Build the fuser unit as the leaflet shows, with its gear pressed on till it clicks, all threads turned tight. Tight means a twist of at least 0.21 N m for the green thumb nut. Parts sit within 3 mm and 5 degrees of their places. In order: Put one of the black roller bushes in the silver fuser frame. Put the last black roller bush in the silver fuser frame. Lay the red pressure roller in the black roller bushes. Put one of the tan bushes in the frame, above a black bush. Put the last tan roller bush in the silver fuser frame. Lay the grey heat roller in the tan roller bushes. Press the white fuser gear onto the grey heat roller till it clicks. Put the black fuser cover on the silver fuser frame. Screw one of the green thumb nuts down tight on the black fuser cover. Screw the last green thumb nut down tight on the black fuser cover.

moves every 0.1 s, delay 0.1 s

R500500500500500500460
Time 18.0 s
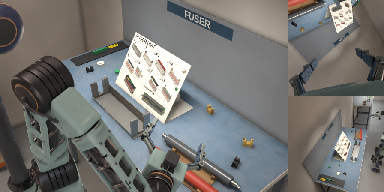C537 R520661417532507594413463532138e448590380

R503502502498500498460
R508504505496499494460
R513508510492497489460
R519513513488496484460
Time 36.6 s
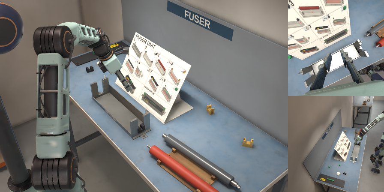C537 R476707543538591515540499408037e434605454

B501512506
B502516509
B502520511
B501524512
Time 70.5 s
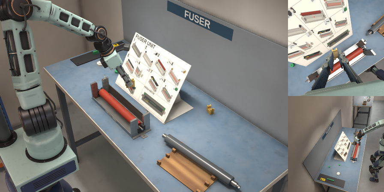C537 R476707552541591511530498405018e395595493

R457498530500489501500
R458500531500489501500
R458501532501489500500e486504502
R459505531501490500500e485507507
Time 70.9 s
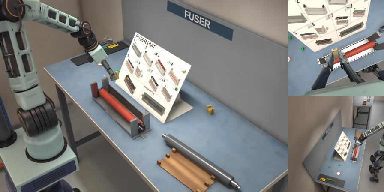C537 R457707566538591518546498411018e389595492

R460509532500490501500e487509511
R467516528500491501500
R475521523501493500500
R485520514
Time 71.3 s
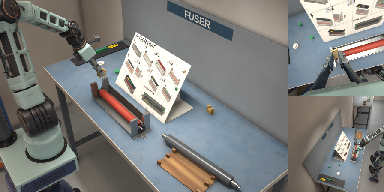C537 R441712579535591523557498418018e383599497

R493517506
R498510502
hold
hold
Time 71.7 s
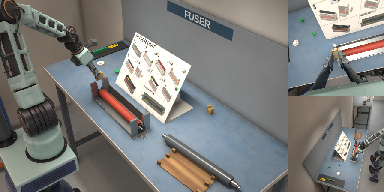C537 R438718582535590524559499419018e381603501

hold
hold
R500502499
R500504499500499500500
R500505500
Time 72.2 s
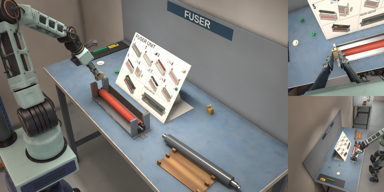C537 R438719581535590524559499419018e381603502

R500504500
R500504500
R500505500
R500505500
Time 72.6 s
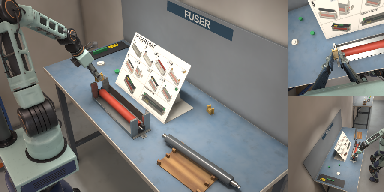C537 R438721581535590525560499420018e381603503

R500504500
R500503500
hold
hold
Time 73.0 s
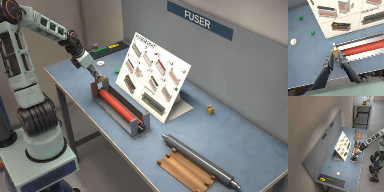C537 R438722581535590525560499420018e381604504

R500507500
R499515500
R500519501499500500500
R500518500
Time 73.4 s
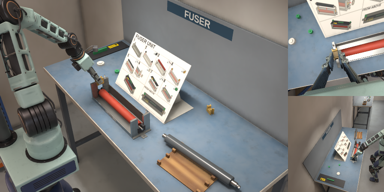C537 R438727581535591524560499420018e381605505

R500515500
R500513500
R500509500
R500505500
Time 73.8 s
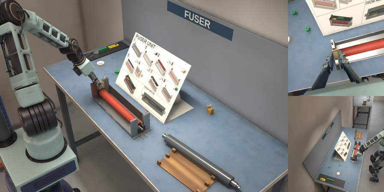C537 R438733581535591524560498420018e381609510

R500503500
hold
R500500500
hold
R500500500500500500513
hold
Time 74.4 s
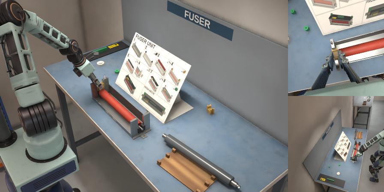C537 R438734581535591524560498420018e381609511

hold
hold
hold
hold
R499489499
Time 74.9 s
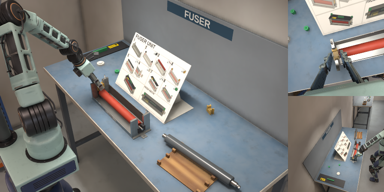C537 R438734581535591524560498420031e381609511

R498477497500500500506
R499470495500499500500
R505468494499498500500
R519469490497497500500
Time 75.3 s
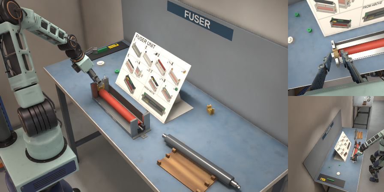C537 R437726580534591524560499420037e381605505

R532471485496496500500
R540474482496496500500
R542476480495496500500
R541478481495495500500
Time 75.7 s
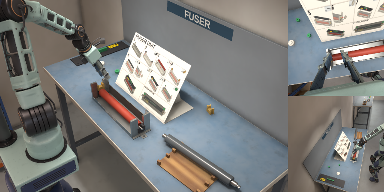C537 R450713574533592522565495424037e391597496

R542479481496495500500
R544479480496494500500
R543481479496494500500e518496493
R544482479496494500500
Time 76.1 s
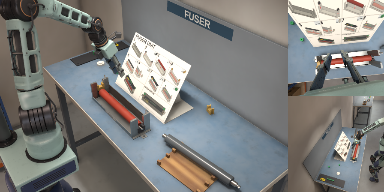C537 R468703565530594518571491430037e402593491

R543483481497493500500
R544484481497492500500
R545485480497492500500
R545486480497492500500
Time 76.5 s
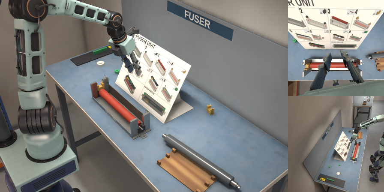C537 R487695556527595517578488439037e410593488

R546487480497491500500
R546489480498491500500
R547490481498490499500
R547492482498490499500
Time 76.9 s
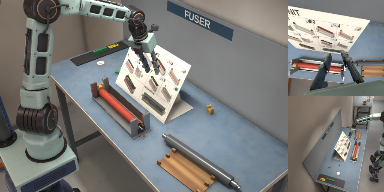C537 R508689546524596516586487450037e420594490

R549495481499490499500
R548499483500489499500e532514509
R548501484499489499500
R548506486499489498500
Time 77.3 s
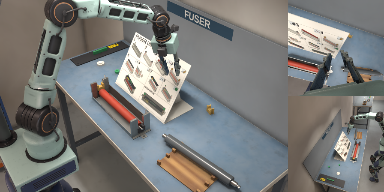C537 R529687538521596518593486465037e434600493

R549511488500488498500
R546518491500487498500
R544525494500487497500
R540532499501486497500
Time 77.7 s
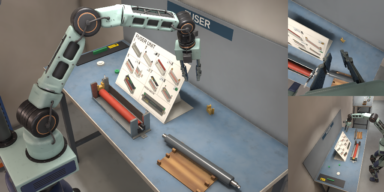C537 R550692532519596521597485483037e453610495

R535537503501485497500
R528542507501485497500
R522545510501485497500
R518546512501485497500
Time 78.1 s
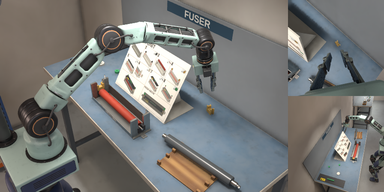C537 R565708532516595526598482505037e470625493

R514543513501486497500
R508531511501490497500
R504519508501494498500
R502512505501496498500
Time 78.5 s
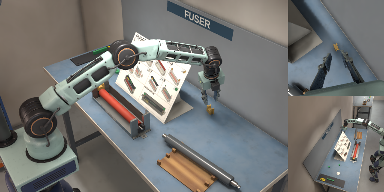C537 R572726537513595530595479524037e479639493

R502512504500497499500
R502513504500497499500
R502512504500497499500
R501506503
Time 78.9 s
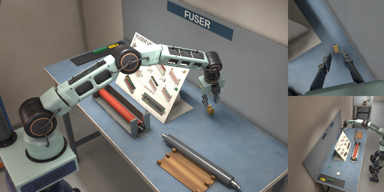C537 R573732539513594531593477530037e481644493

R500502501500499500500
Re499501503
hold
hold
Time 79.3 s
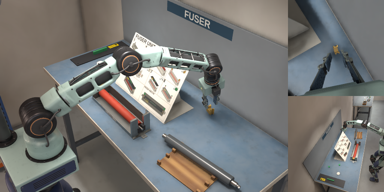C537 R573733539513594531592477532037e482646493

R501507503
R502515506
R502519507
R502518506
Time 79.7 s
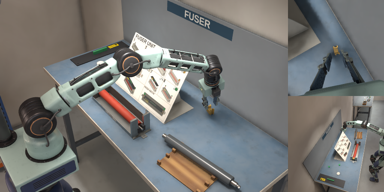C537 R573736541513594531592477532037e483648494

R503516506
R503515505
R502512504
R501508503
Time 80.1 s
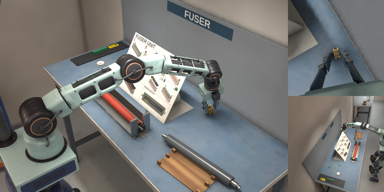C537 R574744543513594531592477532037e485655495

hold
hold
hold
R500500500500500500472
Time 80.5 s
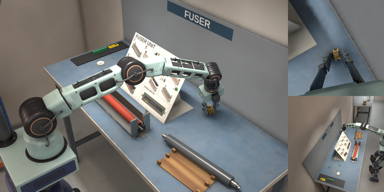C537 R575746544513594531592477531037e485657495

hold
hold
hold
hold
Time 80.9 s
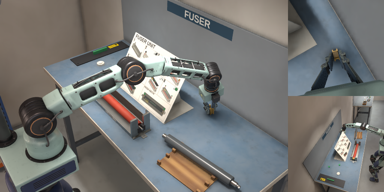C537 R575746544513594531592477531019e485657495

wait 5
R500501500
hold
hold
R496488497500503500500
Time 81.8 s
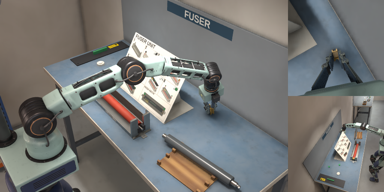C537 R575746544513594531592477531018e485657495

R492474493500506501500
R484462487500511503500
R478461482500515504500
R473462481500517505500e471450502
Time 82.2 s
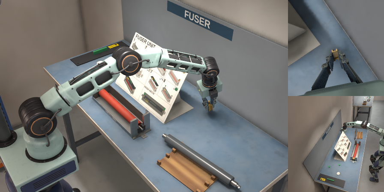C537 R571736541515594530595478522018e480644496

R470465480500517505500e469456502
R468470481500518505500
R466473481500518505500
R463477482499518505500
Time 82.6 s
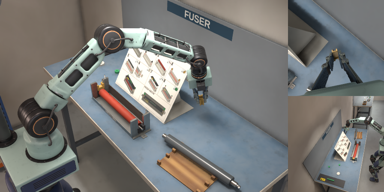C537 R558721533517595527599484496018e466622496

R461482483500518505500
R459486484500518505500
R458489483500518505500
R455492484500518504500
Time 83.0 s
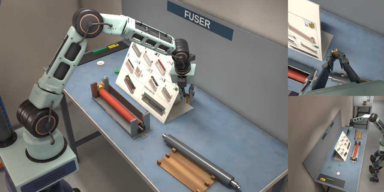C537 R540712525518596523594490469018e450607493

R453495485500518504500e461478491
R451497485500518504500e462480489
R449500486501518504500e463481483
R448502486501517503500e464482478
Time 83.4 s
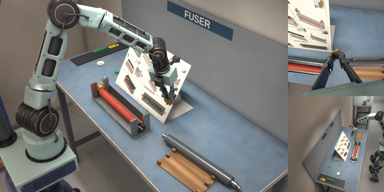C537 R520710519520596519583494444018e433597488

R450504487500515503500
R453509488500513503500
R458514489501512503500
R472517493501509502500
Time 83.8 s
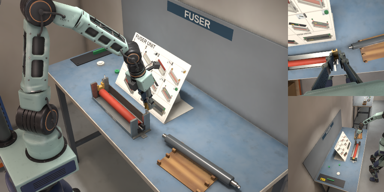C537 R497712513521597516567498426018e418590477

R486517497500506501500
R496511499
R500503500500501501500
R500500500
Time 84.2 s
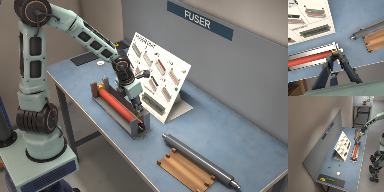C537 R489718511521597515560499420018e417589476

hold
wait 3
R500499501
hold
hold
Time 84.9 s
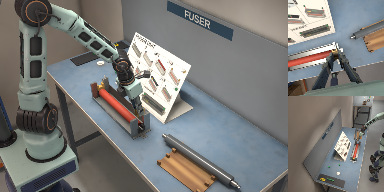C537 R489718511520597515559500420018e417589476

hold
R500501500
R500504500499500499500
R500505499
R500505500
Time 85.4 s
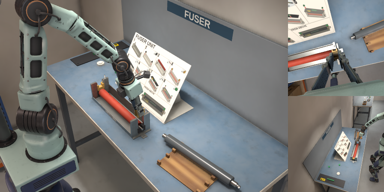C537 R489719511521597514560499420018e417589477

R501505500
R500505500
R499505500
R500505500
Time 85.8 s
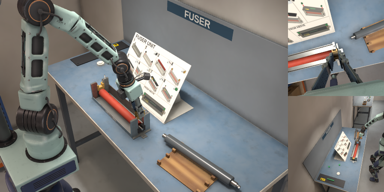C537 R489721511521597514559498420018e418590479

R500504500
R500502500
hold
hold
R500508500
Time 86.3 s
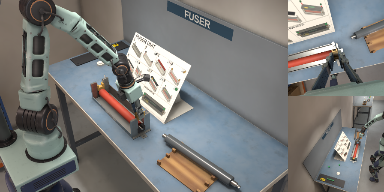C537 R489723511521597514560499420018e419590480

R500515500500499500500
R500519500
R500518500
R500515500
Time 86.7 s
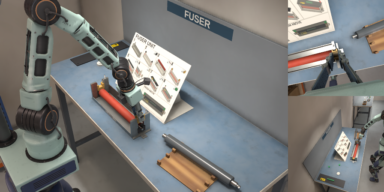C537 R489728511521597514560499420018e422592483

R500512500
R500508500
R500505500
R500503500
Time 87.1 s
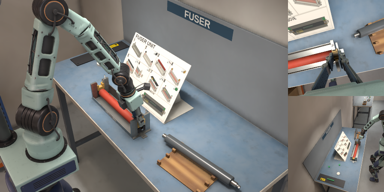C537 R489734511521597514560499420018e426594486

hold
hold
R499500500500500500513
hold
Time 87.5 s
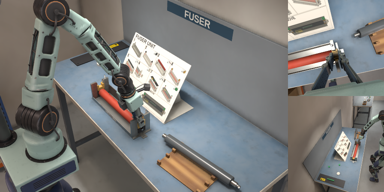C537 R489734511521597514560499420018e427594486

R500500500
hold
hold
hold
R499489500
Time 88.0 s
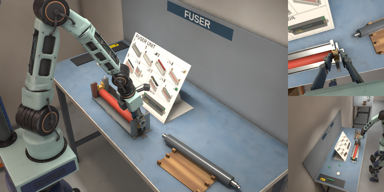C537 R489734511521597514560499420031e427594486

R499477499500501500524
R499469497500503500500
R502467495500506500500
R509469491500511500500e483494486
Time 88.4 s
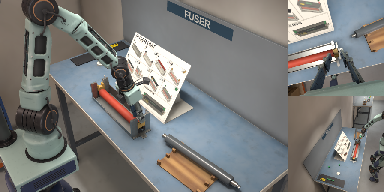C537 R489724510521597514558499418044e420591481

R517474487499516500500e489498495
R523481485499518500500
R526487484499518500500
R526491484499518500500
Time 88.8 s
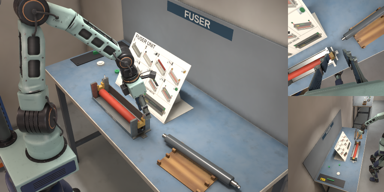C537 R497713505524597508537498407055e415589478

R526493485499518500500
R525496485499518499500
R525497484500518499500
R526498484500518499500
